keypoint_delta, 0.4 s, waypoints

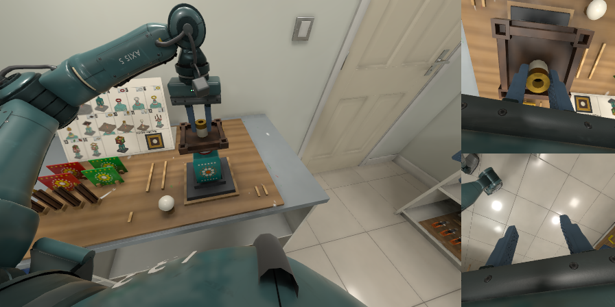R 425 204 184, -1 100 0, 64 0 77, 63. L -79 230 356, 0 100 0, -100 0 -9, 29. Base. Head 12 43. Camera 475, 0 68 73, 100 0 0

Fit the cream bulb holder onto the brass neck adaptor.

R500500500 L500501500532500518466500484 B500500500
